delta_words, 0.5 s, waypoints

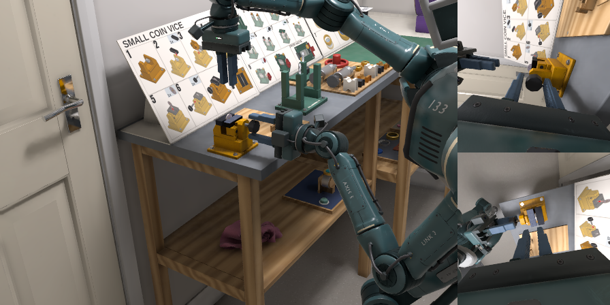R -28 434 1293, 0 100 -1, -80 1 60, 16. L 28 544 1250, -80 -1 60, -7 99 -8, 40. Base. Camera 621, -3 44 90, 100 6 0

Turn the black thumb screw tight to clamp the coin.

R right 0 tipaway 1 ccw 1 L near 1 tipnear 5 tipleft 4 close 20 B500500500
